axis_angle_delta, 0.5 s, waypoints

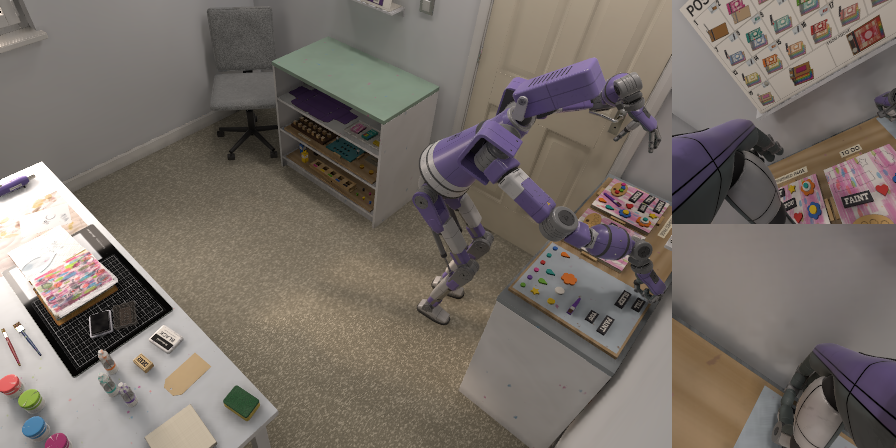R 717 -168 28, 0 1 -100, 98 -21 0, 0, tips 18 39 105, 19 53 106, 6 43 72, -10 41 63. L 477 162 399, 0 0 -100, -100 0 0, 96, tips 15 12 123, 21 -106 124, 4 -106 125, -13 -107 122. Base. Camera 321 -1618 1440, -37 59 -72, 84 54 1

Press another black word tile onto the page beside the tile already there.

right position: -0.4 -1.2 -1.4; rotation: -0.53 -0.83 0.20 0.2; thumb: -0.1 -0.2 0.2; index: -0.1 0.4 0.2; middle: 0.0 0.0 0.3; ring: 0.0 -0.1 0.3
left position: 0.1 0.0 0.0; rotation: -0.93 0.35 0.11 0.2
base: 0.0 0.0 0.0
